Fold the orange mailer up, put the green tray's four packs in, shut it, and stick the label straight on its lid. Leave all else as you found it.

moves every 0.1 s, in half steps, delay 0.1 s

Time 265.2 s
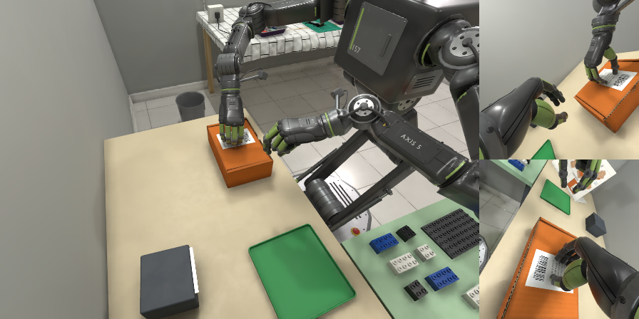C547 R497636405499600503510503400031t515524625i521569625m504570625r487570622l472573609e512577500 L524614364460591503591540495019t515470625i524436626m506436626r490460566l478461560e618590309

R507490513 L511482420499520504500
R523482513m500500501 L505488458
R536484514m500502501e500482518 L502494491
R543500519
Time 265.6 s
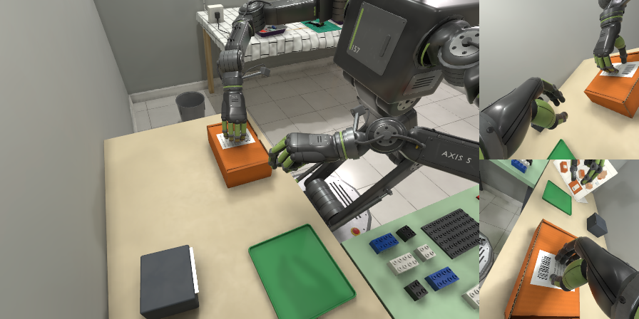C547 R500634407499600504510505401030t515524625i521570625m504569625r487570622l472573609e512576502 L526611351458591508589542484019t515470625i524436626m506436626r490460566l478461560e633573304

R536514516
R520524508
R507522503
hold
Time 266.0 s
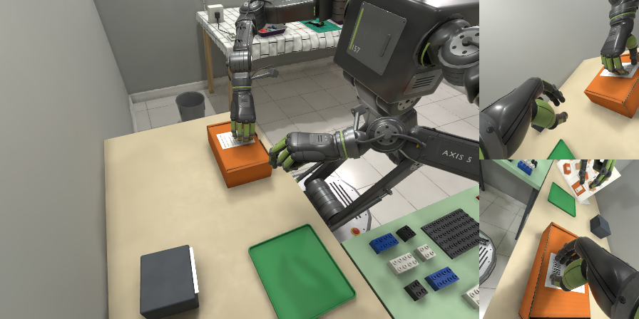C547 R506637409499600504509504401029t515524625i521568625m504568625r487570622l472573609e513576505 L526611351458591508589542484019t515470625i524436626m506436626r490460566l478461560e633573304

R501508506m499503501 L500500502
R501496506i500503501
R501486506m499504501
R500480502m500503501
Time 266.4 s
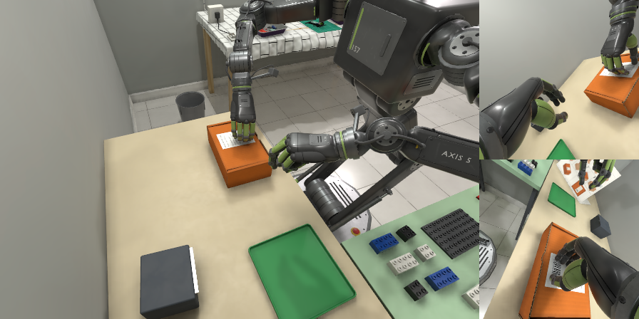C547 R506636410499600504510504401031t515524625i521570625m504570625r487570622l472573609e513576505 L526612351458591508589542484019t515470625i524436626m506436626r490460566l478461560e633573304

R499464515i500499500m501500500
R493440543i500499500
R485428569
R478436587m500499500
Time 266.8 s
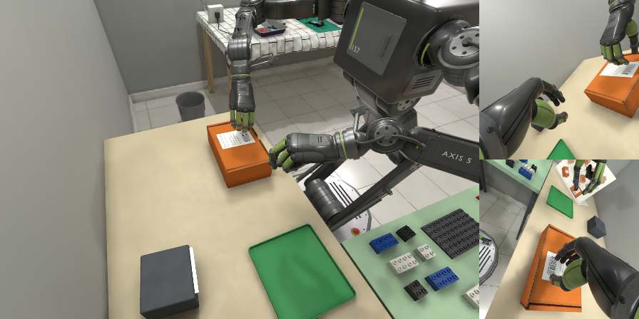C547 R505625417499600504509505401031t515524625i521570626m504571626r487570622l472573609e514571513 L526611351458591508589542484019t515470625i524436626m506436626r490460566l478461560e633573304

R472448596e529468575
R469458601
R468466604
R468472605
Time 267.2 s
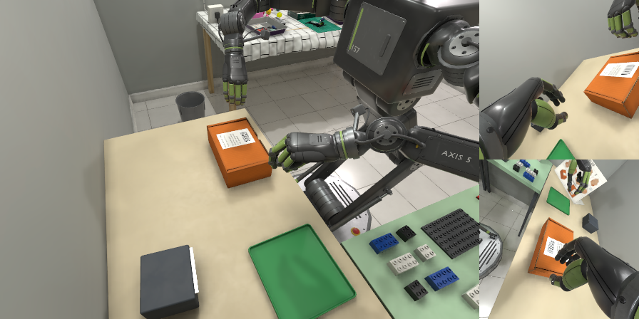C547 R499616436499600504510504401031t515524625i521570626m504570626r487570622l472573609e520566526 L526611351458591508589542484019t515470625i524436626m506436626r490460566l478461560e633573304

R468476604
R466478604
R472484586
R488492546
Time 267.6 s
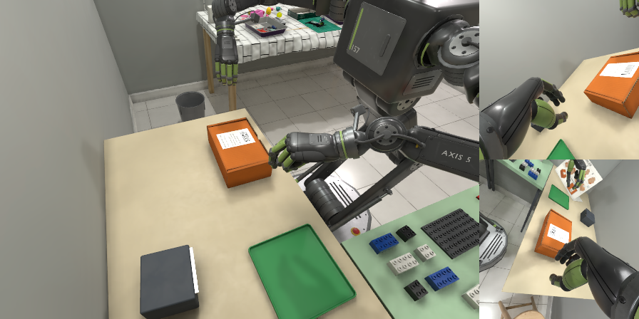C547 R491611460499600504510504401031t515524625i521570626m504570626r487570622l472573609e532564541 L526611351458591508589542484019t515470625i524436626m506436626r490460566l478461560e633573304

hold
R500498498
hold
hold
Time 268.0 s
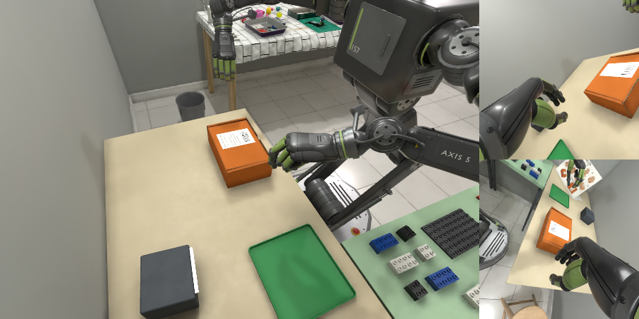C547 R491611461499600504510504401031t515524625i521570626m504570626r487570622l472573609e532564541 L526611351458591508589542484019t515470625i524436626m506436626r490460566l478461560e633573304

hold
hold
hold
hold
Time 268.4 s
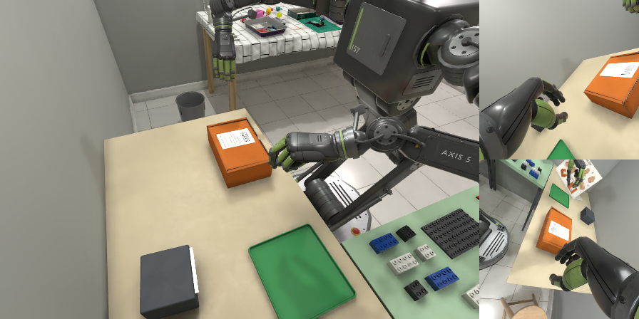C547 R491611461499600505510505401031t515524625i521570626m504570626r487570622l472573609e532564541 L526611351458591508589542484019t515470625i524436626m506436626r490460566l478461560e633573304

hold
hold
hold
hold
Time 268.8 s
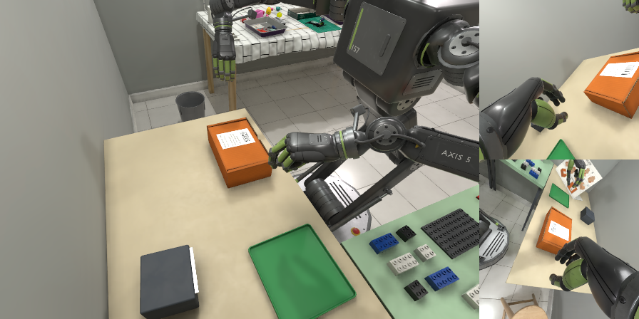C547 R491611461499600505510505401031t515524625i521570626m504570626r487570622l472573609e532564541 L526611351458591508589542484019t515470625i524436626m506436626r490460566l478461560e633573304

done
